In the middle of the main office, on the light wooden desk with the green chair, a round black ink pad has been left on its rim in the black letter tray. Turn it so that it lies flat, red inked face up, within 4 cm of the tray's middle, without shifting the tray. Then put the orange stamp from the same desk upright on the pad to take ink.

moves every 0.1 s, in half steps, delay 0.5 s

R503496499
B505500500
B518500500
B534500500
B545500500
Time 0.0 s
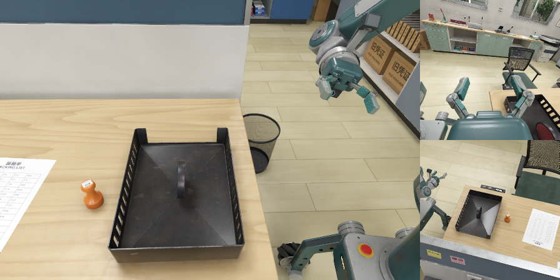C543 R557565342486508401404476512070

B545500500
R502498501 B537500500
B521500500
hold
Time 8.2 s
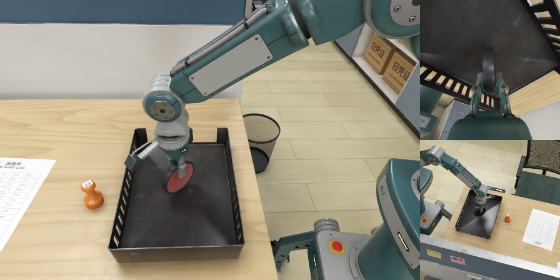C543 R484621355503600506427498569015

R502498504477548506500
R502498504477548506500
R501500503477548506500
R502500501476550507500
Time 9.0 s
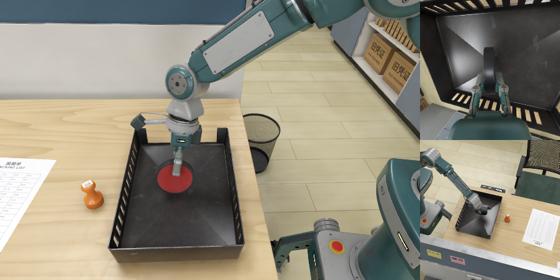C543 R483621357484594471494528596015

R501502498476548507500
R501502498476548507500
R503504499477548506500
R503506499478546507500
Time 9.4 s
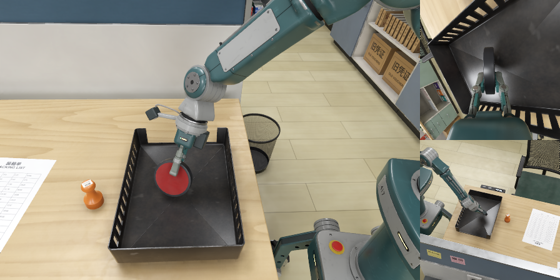C543 R483622357469588464522543587015

R503506499479542505500
R503504499483534503500
R501502498489522502500
R501500498493512503500
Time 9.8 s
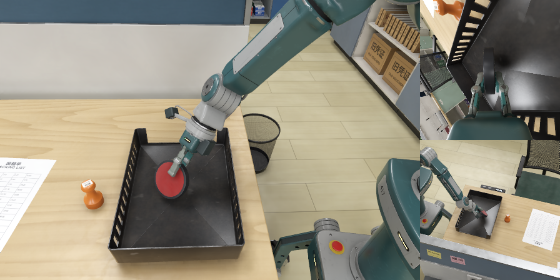C543 R483624357450578463550561561015

hold
hold
hold
hold
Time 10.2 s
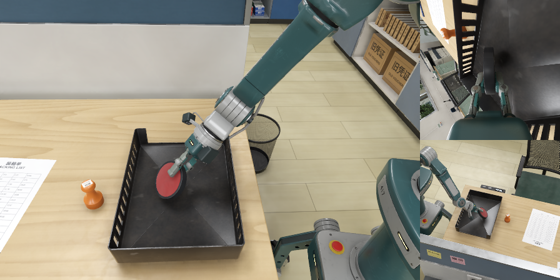C543 R484625357437571469563570534015

hold
R500496500
hold
R501496498
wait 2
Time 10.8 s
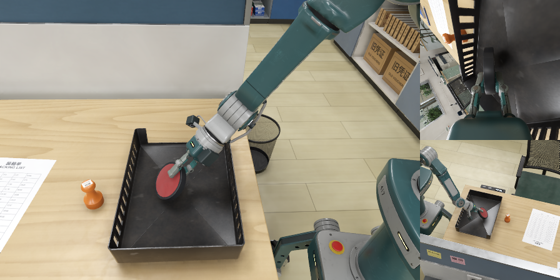C543 R484626356435570471564572528015

hold
R502500501
R502504501
R502504501
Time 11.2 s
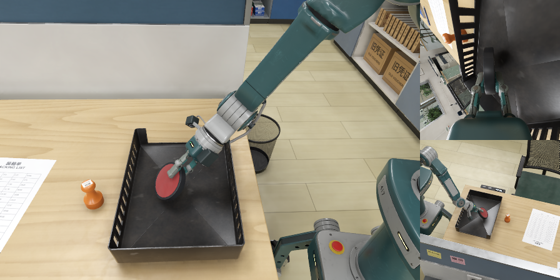C543 R483626356435570471564572528015

R502504501
R502504501
R502506501
R503506499
R503496499
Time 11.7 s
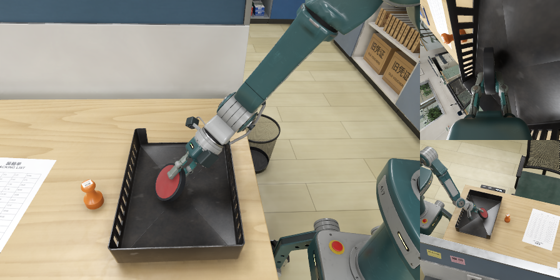C543 R483627356435570471564572528015

hold
hold
hold
hold
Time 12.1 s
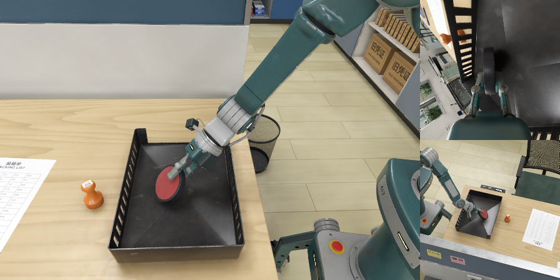C543 R483628356434569471563572528015

hold
R503496502500500500540
R503496502500500500540
R502498501500500500540
R503498499500500500540
R503498499500500500529
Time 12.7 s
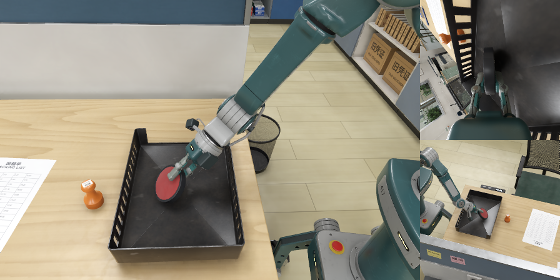C543 R483628356435570471564572528015

hold
hold
R503500502
R507504505
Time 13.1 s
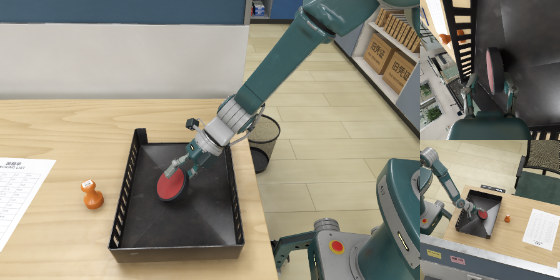C543 R483628356435570471564571528050

R510510507
R512514508
R514512507
R515508506
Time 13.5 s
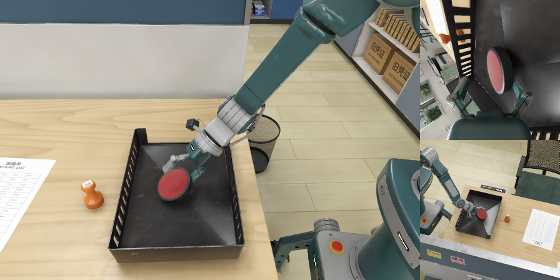C543 R483628356435570471564571528070

R517502507
R519498508
R514496507
R509496504
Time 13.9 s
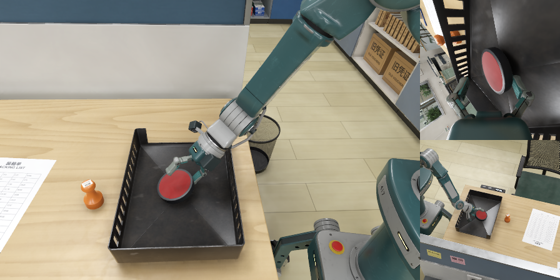C543 R485631357435570471564571528070

hold
hold
R503490502
R508480503502500501500
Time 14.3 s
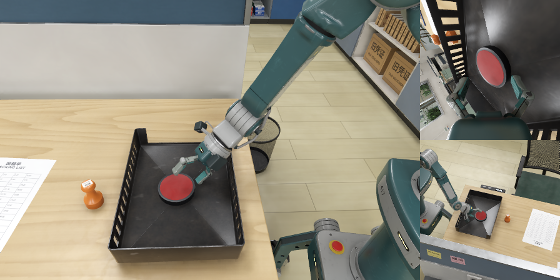C543 R489632359435570471564571528070

R507462505503496502500
R499446504508492503500
R483436500516484501500
R465436495525474503500
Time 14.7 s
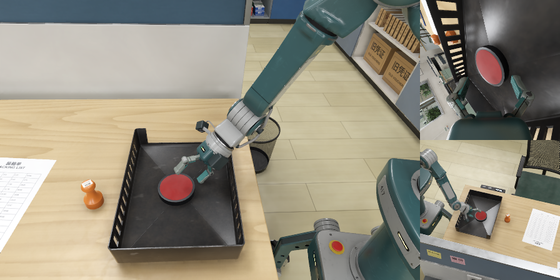C543 R489632359435570471564571528070

R448446491531466504500
R435458489535462505500
R430474489537462506500
R429486488539460507500
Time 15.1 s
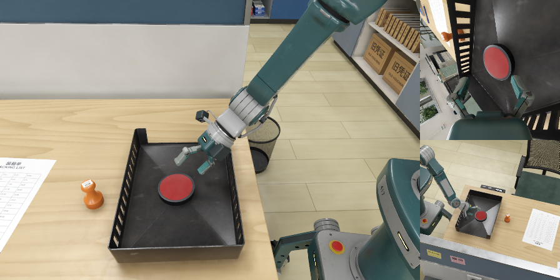C543 R489624360435570471562571534070

R429492488539460507500
R430494489537460506500
R430494489538460504500
R430494489540460505500
